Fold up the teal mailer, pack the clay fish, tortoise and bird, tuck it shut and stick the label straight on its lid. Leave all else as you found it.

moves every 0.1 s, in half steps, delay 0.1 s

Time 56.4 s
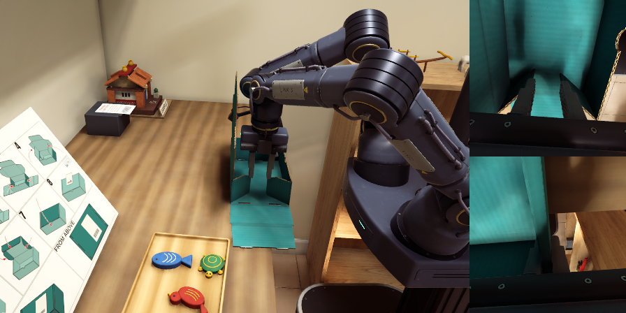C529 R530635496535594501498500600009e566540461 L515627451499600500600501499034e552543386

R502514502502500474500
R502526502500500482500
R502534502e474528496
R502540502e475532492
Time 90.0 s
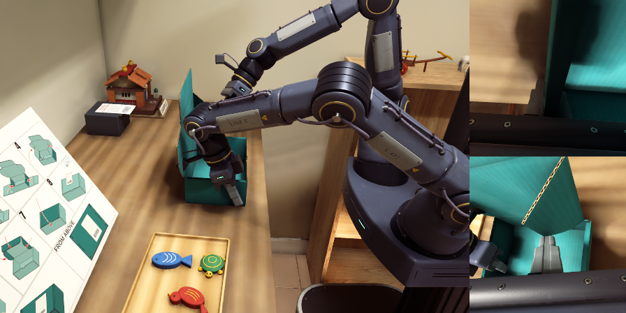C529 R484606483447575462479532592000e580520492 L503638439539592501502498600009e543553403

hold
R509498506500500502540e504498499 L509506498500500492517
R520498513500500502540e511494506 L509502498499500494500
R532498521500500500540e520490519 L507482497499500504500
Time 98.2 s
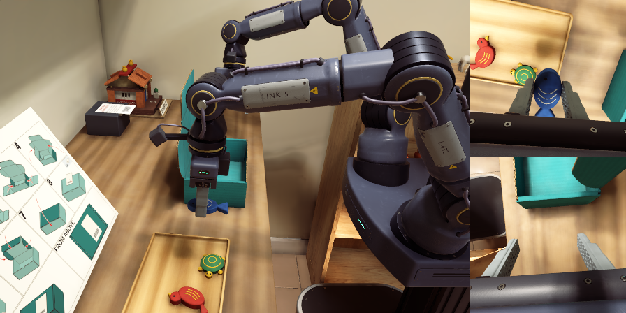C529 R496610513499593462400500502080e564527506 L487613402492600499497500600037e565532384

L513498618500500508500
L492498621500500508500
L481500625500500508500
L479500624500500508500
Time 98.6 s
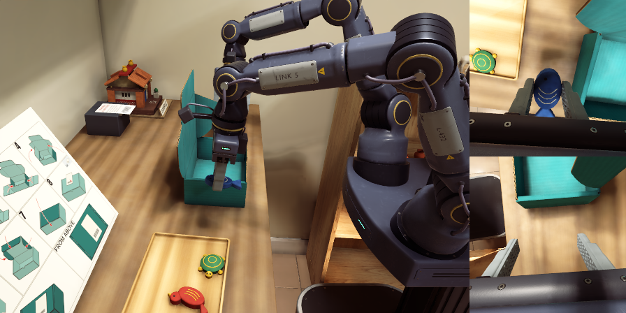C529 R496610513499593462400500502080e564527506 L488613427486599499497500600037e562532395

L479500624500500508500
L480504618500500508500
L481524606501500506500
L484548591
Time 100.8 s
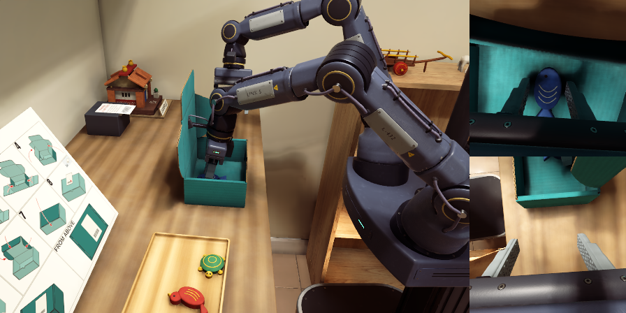C529 R496610513499593462400500502080e564527506 L481639464480598499496500600049e549548420

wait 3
L500482498
L501462496
L503428495
L505404487e520470476
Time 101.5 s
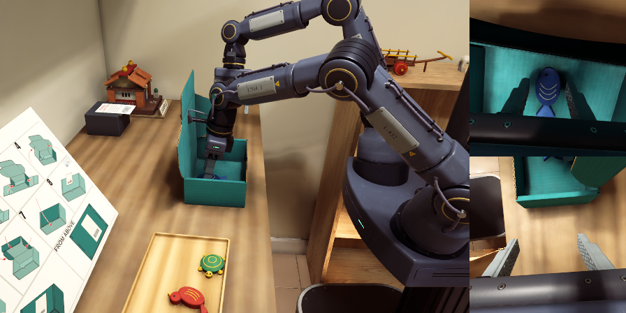C529 R496610513499593462400500502080e564527506 L481634463480598499496500600049e550546420

L511402461500502498500
L516418428501504496500
L521448396499506494500
L525478377500508490500
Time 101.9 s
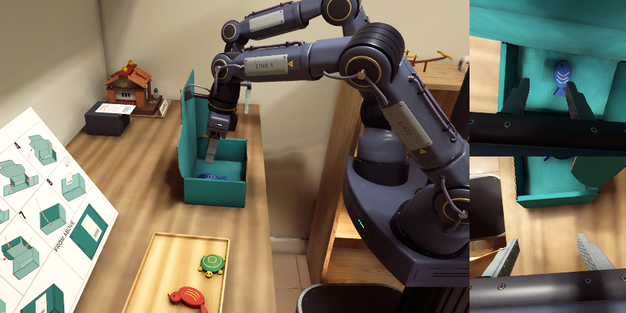C529 R496610513499593462400500502080e564527506 L484614450481598500499500600049e557536407

L527494367499510487500
L528496365499510487529
L529498369498510489500
L525500366500510490500
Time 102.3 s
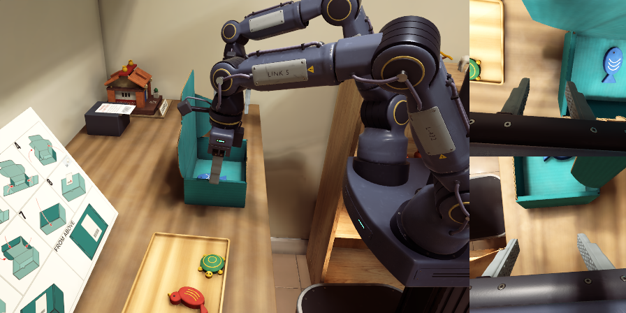C529 R496610513499593462400500502080e564527506 L489613422490599500506500600049e563532390

L517510367498510489500
L506524370499510487500
L494542380498510489500
L487558391500508492500
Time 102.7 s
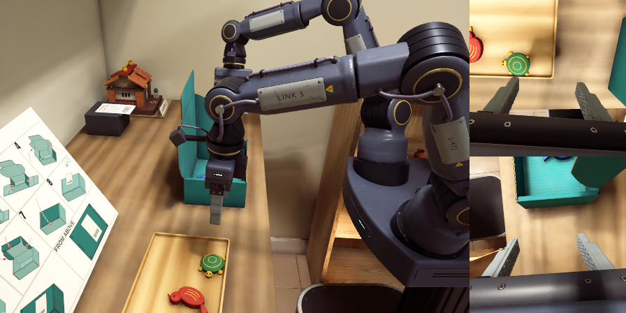C529 R496610513499593462400500502080e564527506 L491619394498600500514500599078e564534379

L490558426
L493550459
L498528483498500500500
L501510494
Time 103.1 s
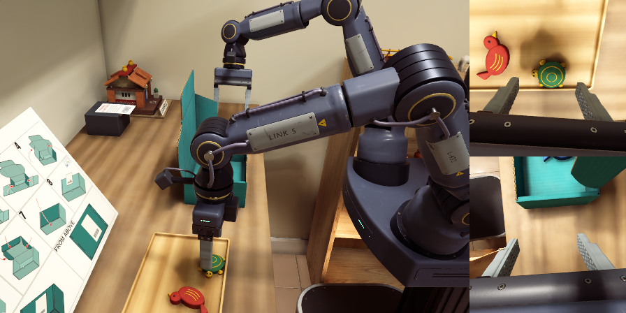C529 R496610513499593462400500502080e564527506 L489629383500600500516500599078e560539375

hold
hold
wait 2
L502498502
hold
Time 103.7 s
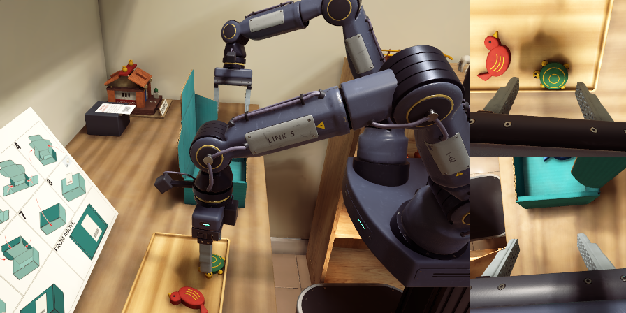C529 R496610513499593462400500502080e564527506 L489629383500600500516500599078e560539375

hold
hold
L502512502500496500500
L501528504500492500500
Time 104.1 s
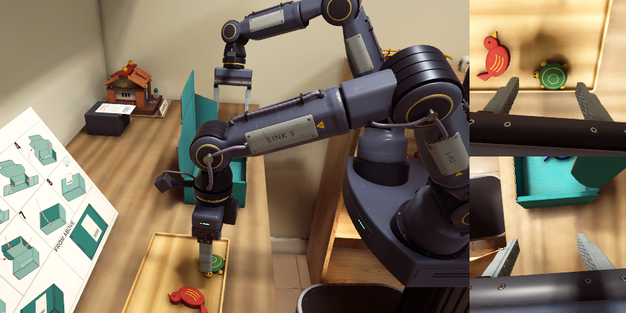C529 R496610513499593462400500502080e564527506 L489629383500600500516500599078e560539375

L501538504
L502538502500496502500
L502534500
L502522500
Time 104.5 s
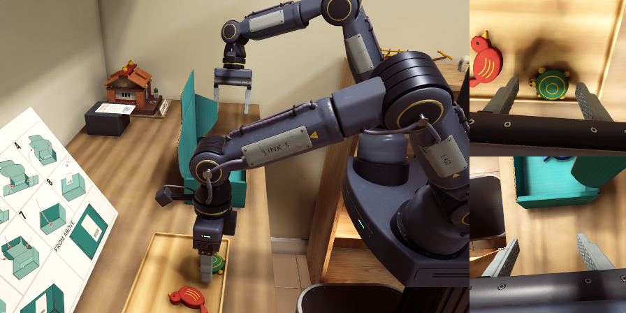C529 R496610513499593462400500502080e564527506 L489637384500600500511500599078e558542375

L502510500
L502502500
hold
L502498500500500500497
L502498500
hold
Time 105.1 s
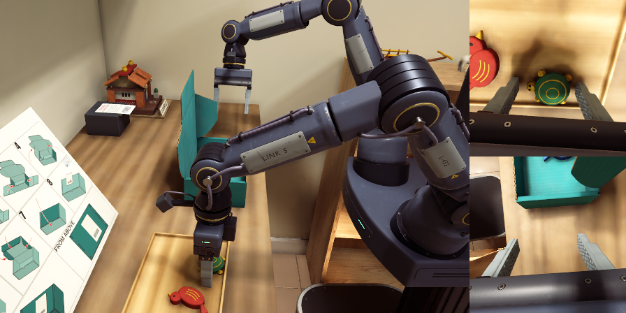C529 R496610513499593462400500502080e564527506 L489640384500600500511500599078e557543375

hold
L502498500500500500497
hold
L502498500502500500497
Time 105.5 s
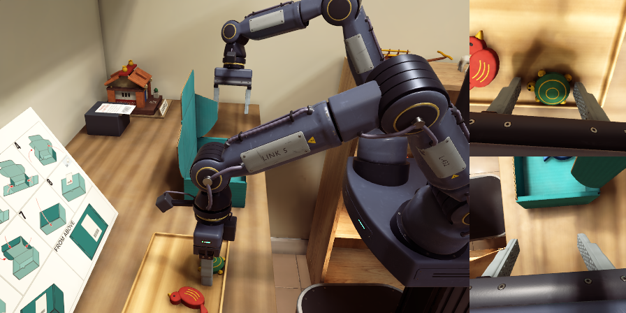C529 R496610513499593462400500502080e564527506 L489640384500600500511500599072e557543375

hold
L502498498500500500497
hold
L500498500500500500497
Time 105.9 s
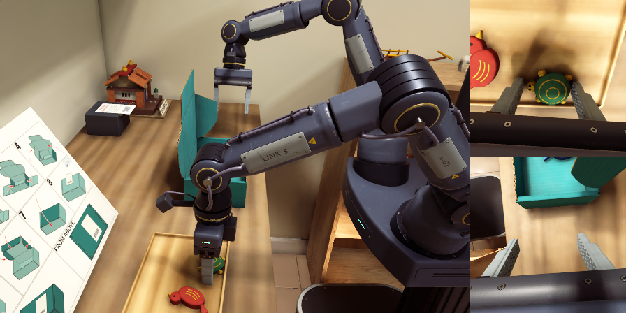C529 R496610513499593462400500502080e564527506 L489640384500600500511500599066e557543375

hold
L502500500500500500497
hold
L502498500500500500497
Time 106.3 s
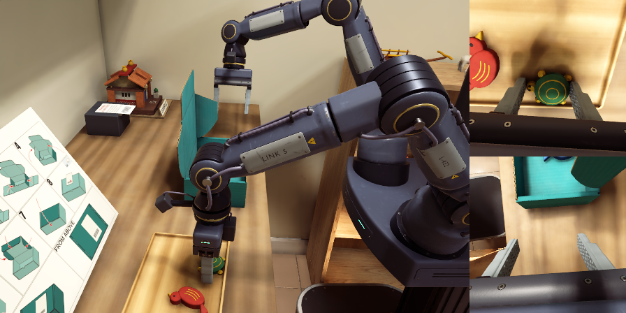C529 R496610513499593462400500502080e564527506 L488640384500600500511500599060e557543375

L502498500
L502498500500500500497
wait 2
L502488500
L502474500e508496493
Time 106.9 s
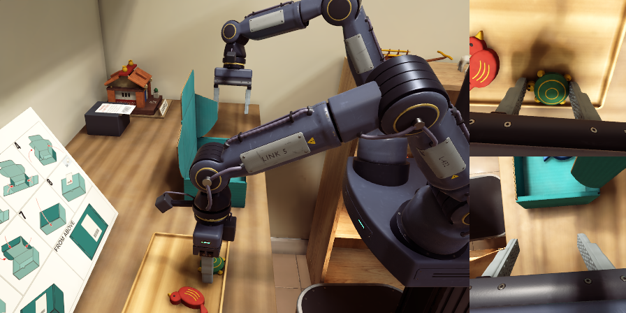C529 R496610513499593462400500502080e564527506 L488639384500600500511500599058e557543375

L502446500500500502500
L502426498
L502426500
L502442500
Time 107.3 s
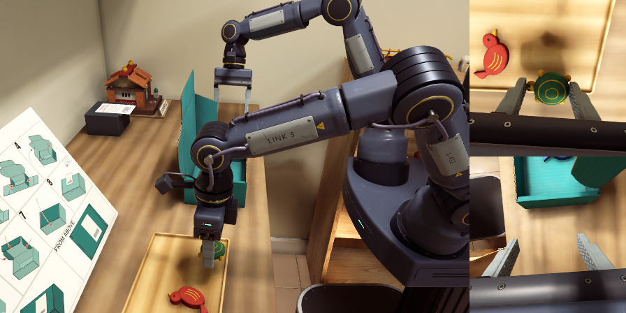C529 R496610513499593462400500502080e564527506 L489626384499600500511500599058e562538375

L502468500
hold
hold
hold
hold
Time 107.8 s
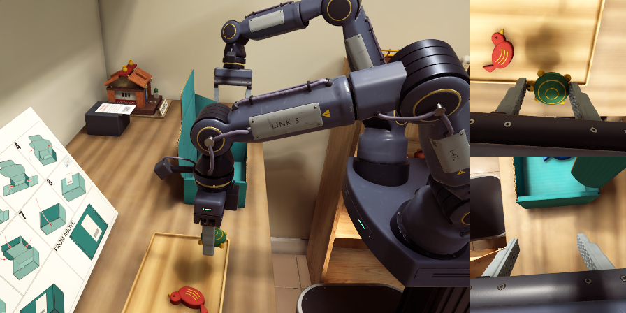C529 R496610513499593462400500502080e564527506 L489622384500600500511500599058e563537375

L503480505500506500500
L505462515498516500500
L511454545498536498500
L516462575497556497500
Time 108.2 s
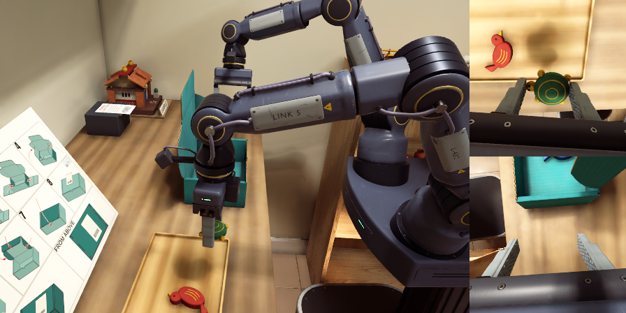C529 R496610513499593462400500502080e564527506 L489616388500600500524500597058e564536377

L518476596495568497500
L516490604495572495500
L510498611497576495500
L505498610497574497500
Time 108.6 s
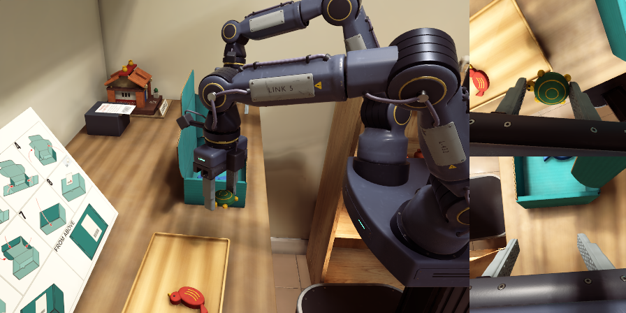C529 R496610513499593462400500502080e564527506 L492613410502600495570502572058e561535383

L504498613497576497500
L502500613495576497500
L502504611497574495500
L502510605497568495500
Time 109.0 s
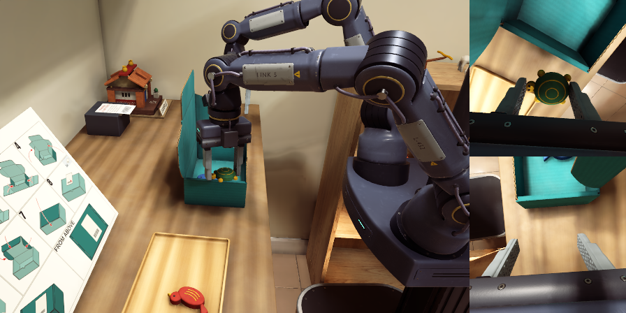C529 R496610513499593462400500502080e564527506 L492614434501600491597501524058e554539395

L500534592498552498500
L501560570498530500500
L502582539500512500500
L503590515
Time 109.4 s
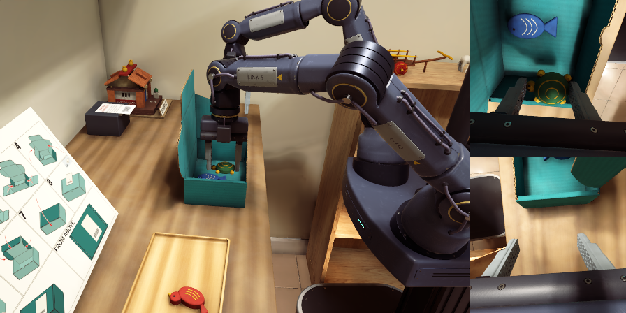C529 R496610513499593462400500502080e564527506 L492623449500599489600499497058e549544403

L502576500e478530499
L502556498e482526498
L502534498
L502520498
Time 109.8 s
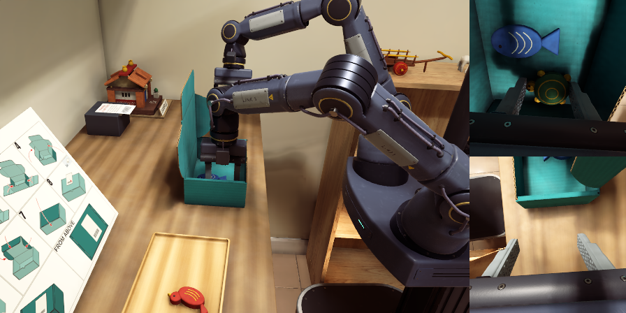C529 R496610513499593462400500502080e564527506 L492638450500599490600499497058e544551405

hold
hold
hold
L502498498500500502512
hold
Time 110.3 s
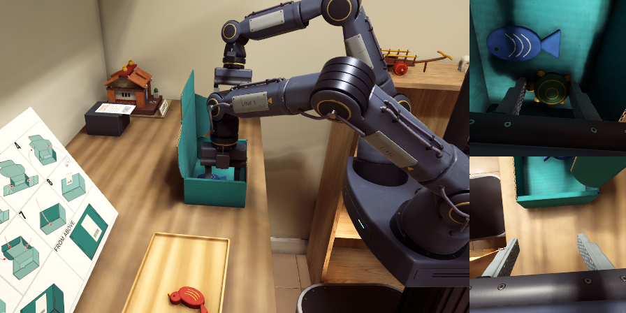C529 R496610513499593462400500502080e564527506 L492639450500599490600500497058e544551405

hold
hold
hold
hold
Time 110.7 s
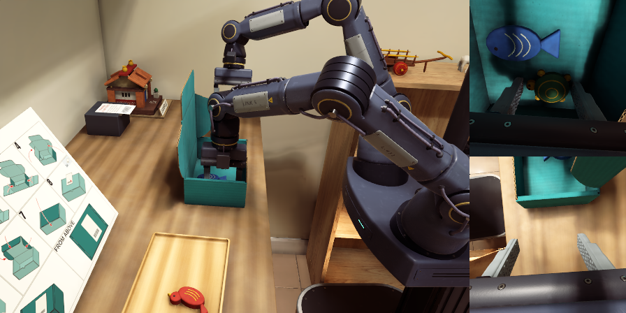C529 R496610513499593462400500502080e564527506 L492640450499599489600500497070e544551405

hold
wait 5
L501482496
L501462496
L501426496
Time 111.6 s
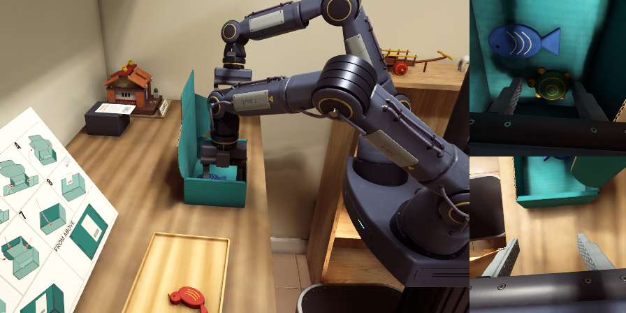C529 R496610513499593462400500502080e564527506 L492636449499599489600500497070e545550404

L503400486
L504396456500492500500
L503418419502480500500
L503450386504464501500
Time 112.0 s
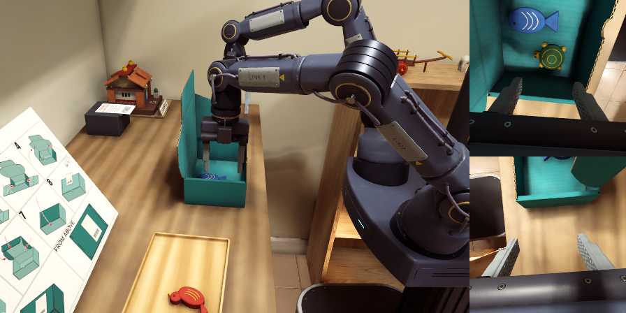C529 R496610513499593462400500502080e564527506 L492616440500600490600501504070e552541398

L502478367504450501500
L502496361504444501500
L498500358505442503481
L490506359505442503500
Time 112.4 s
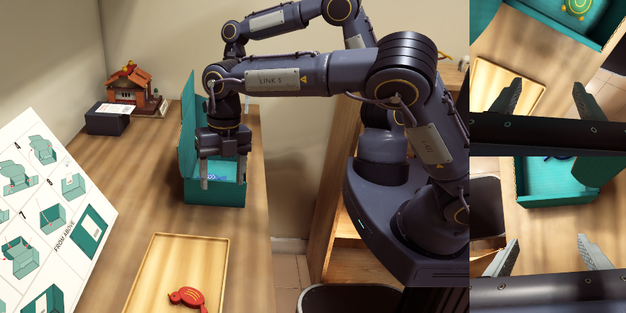C529 R496610513499593462400500502080e564527506 L492614412501600494591501542070e560536383

L483512363503442503500e510510447
L472522365503442503500
L467530370503444503500
L463538371503448503500
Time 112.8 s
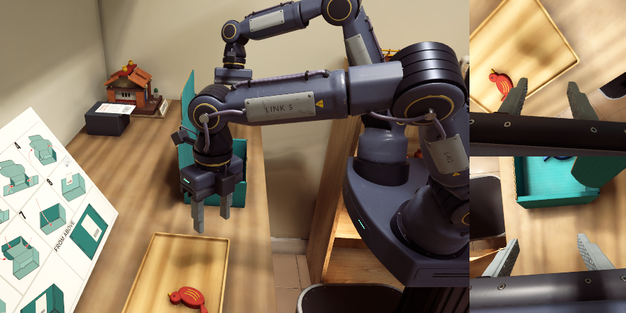C529 R496610513499593462400500502080e564527506 L486618383501600498565501576051e561540373

L465542382503458503500
L476548415502474502500
L486546450500488502500
L496528481
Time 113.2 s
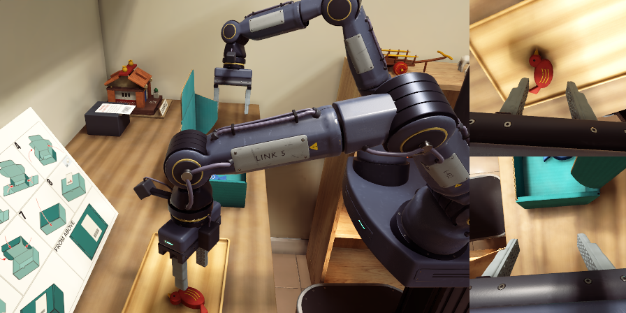C529 R496610513499593462400500502080e564527506 L481628364501600500548500588051e556548367

hold
hold
hold
hold
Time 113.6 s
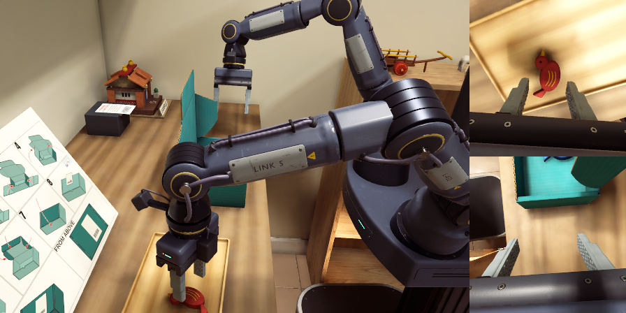C529 R496610513499593462400500502080e564527506 L480629363500600500548500588051e556549367

hold
L502498502
hold
L502498502
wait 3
L503512503500498500500
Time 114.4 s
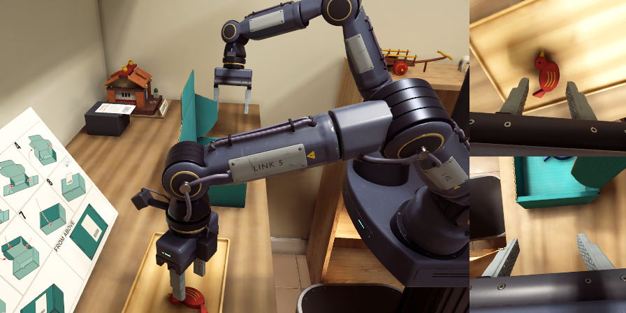C529 R496610513499593462400500502080e564527506 L480629364500600500548500588051e556548367

L503526505502494500500
L502536502
L502538500500496500500
L502532500
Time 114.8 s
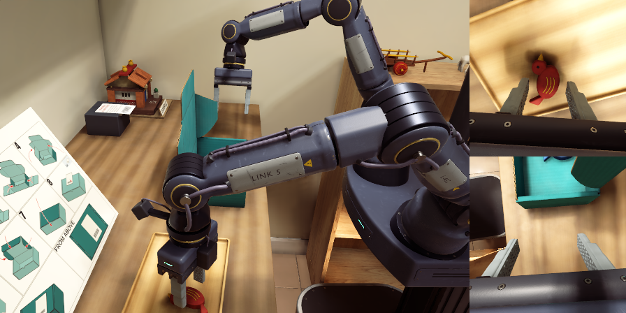C529 R496610513499593462400500502080e564527506 L480637364500600500545500589051e554551367

L502520500
L502508500
L502502500
hold
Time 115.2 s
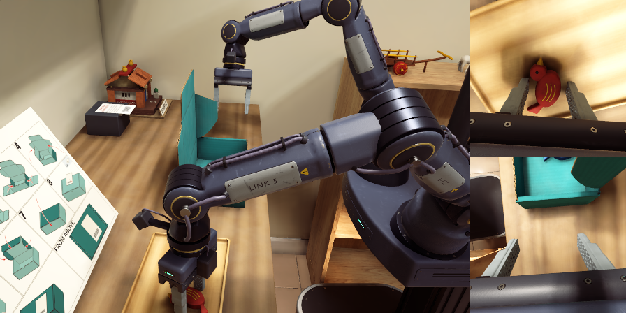C529 R496610513499593462400500502080e564527506 L480640364500600500544500590051e553552367

L502498500500500500497
hold
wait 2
L502498500500500500497
hold
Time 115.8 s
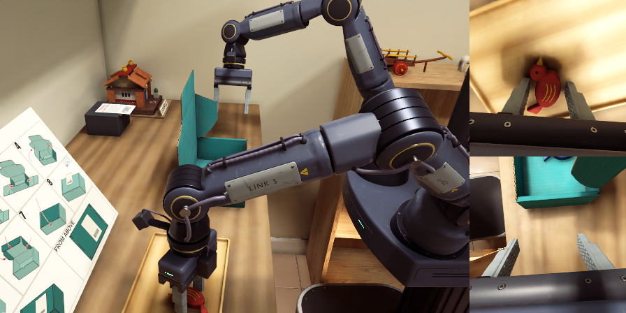C529 R496610513499593462400500502080e564527506 L480639364500600500544500590045e553552367

L502500500500500500497
hold
L502498500500500500497
hold
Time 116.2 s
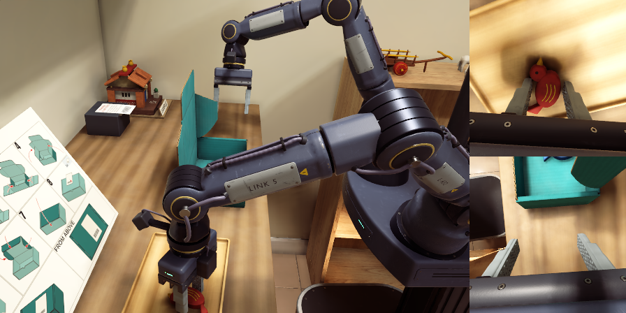C529 R496610513499593462400500502080e564527506 L480640364501600500544500590039e553552367

L502498500500500502497
hold
L502498500500500500497
L502498500
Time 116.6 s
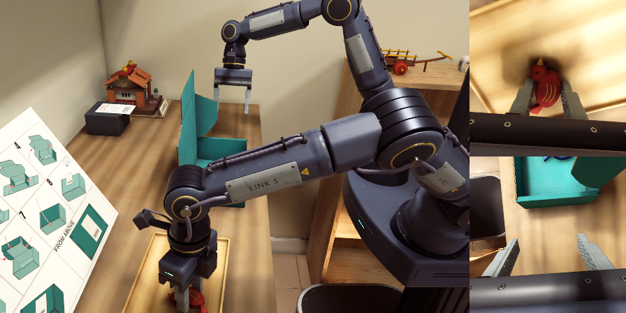C529 R496610513499593462400500502080e564527506 L480640364500600500544500590034e553552367

L502498500500500500497
hold
L502496500
L502488500
L502474500
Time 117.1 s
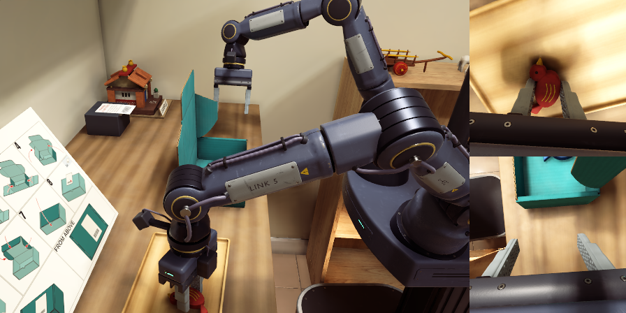C529 R496610513499593462400500502080e564527506 L480639364500600500544500590033e554551367

L502446500
L502424500
L502426502
L502444502
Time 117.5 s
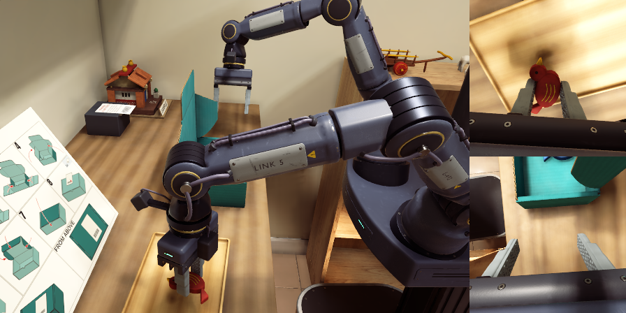C529 R496610513499593462400500502080e564527506 L481626364500600500544500590033e557547368

L500468500
hold
L502498500
hold
L504494501
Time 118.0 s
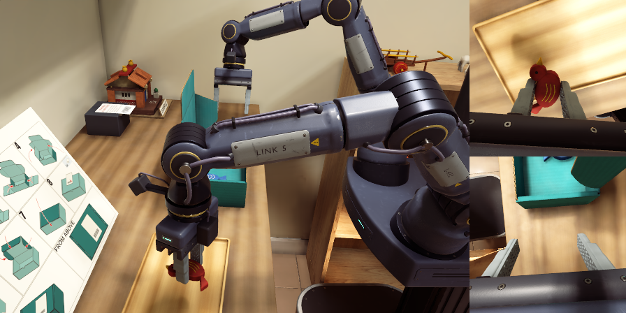C529 R496610513499593462400500502080e564527506 L480622364500600500544500590033e557546368

L505478507
L508462520500502500500
L517456553500504500500
L530462586500506500500
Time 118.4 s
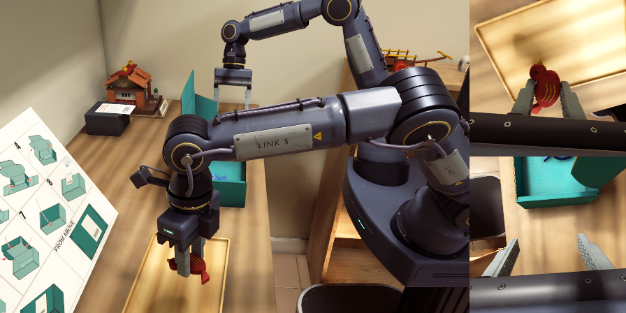C529 R496610513499593462400500502080e564527506 L481617367500600500545500589033e559543370

L538476609500506500500
L538490615500506500500
L535498618500508500500
L535498622500508500500e503486531
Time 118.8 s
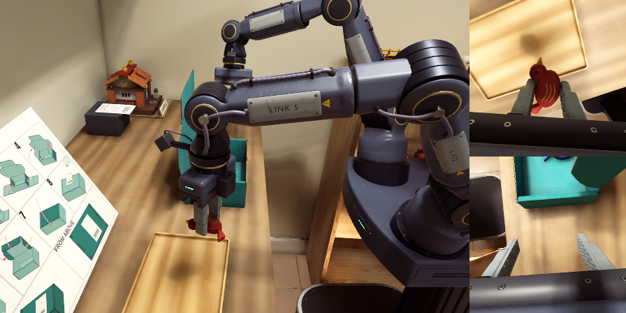C529 R496610513499593462400500502080e564527506 L488613390500600500549500587033e564535377

L528498623500508500500
L520498621500508500500
L512498623500508498500
L509498625500506498500
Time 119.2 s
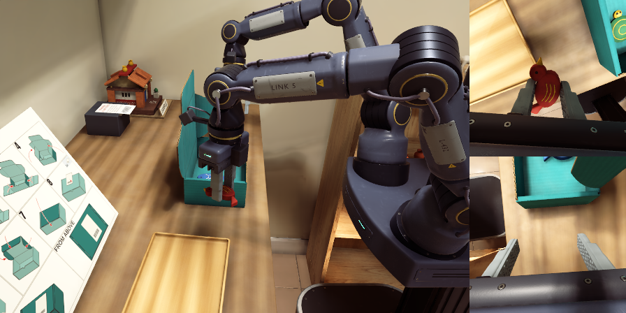C529 R496610513499593462400500502080e564527506 L493613417500600500554500584033e561534387

L508500623502506500500
L507498624502508502500
L507498626500508500500
L507498624500508500500
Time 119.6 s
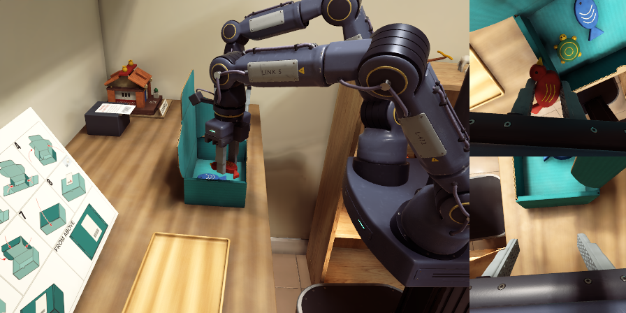C529 R496610513499593462400500502080e564527506 L494613443500600500559500581033e556537401

L509502627
L508506621502504500500
L507528608
L506554585
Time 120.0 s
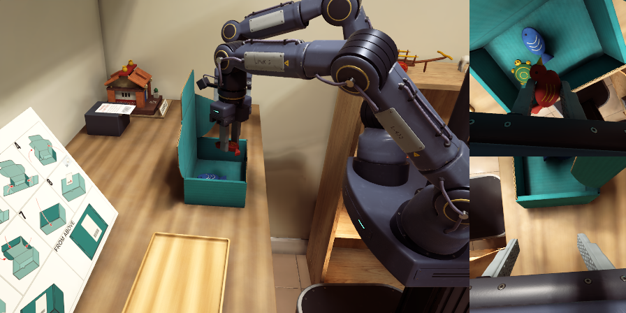C529 R496610513499593462400500502080e564527506 L496614470501600500562500579033e551544418

L504584554
L503598523
L503586505
L502562498e482524500
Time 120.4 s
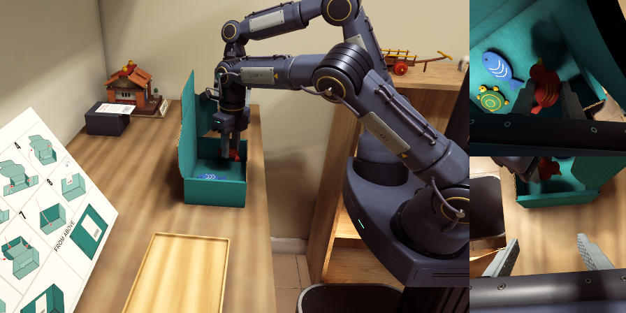C529 R496610513499593462400500502080e564527506 L496633480501600500562500579033e547552425

L501534496e486516497
L503520497e492512498
L500506498
hold
